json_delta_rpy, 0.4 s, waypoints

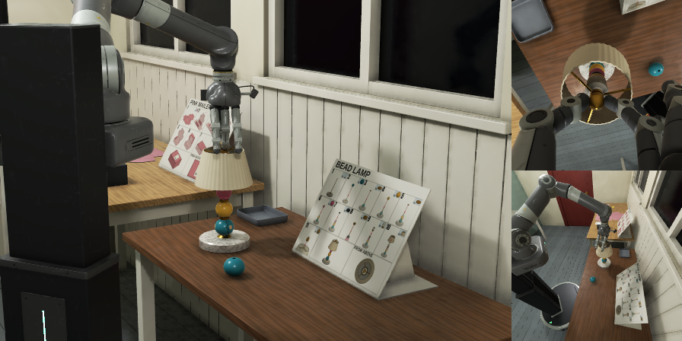R 636 -37 320, 0 0 -100, -85 -52 0, 19, tips 0 -22 176, 30 102 173, 0 20 179, -30 102 173. Base. Camera -1378 -999 749, 90 38 -23, 39 -92 0

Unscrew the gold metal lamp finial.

{"arm": {"position": {"x": -0.6, "y": -0.4, "z": 0.0}, "rotation": {"roll": 0.0, "pitch": 0.0, "yaw": 50.2}, "grip": 0.03, "thumb": {"thumb_x": 0.0, "thumb_y": 8.9, "thumb_z": -2.9}, "index": {"index_x": 0.0, "index_y": -4.2, "index_z": 2.1}, "middle": {"middle_x": 0.0, "middle_y": -16.7, "middle_z": -5.9}, "ring": {"ring_x": 0.0, "ring_y": -6.8, "ring_z": 3.3}}}
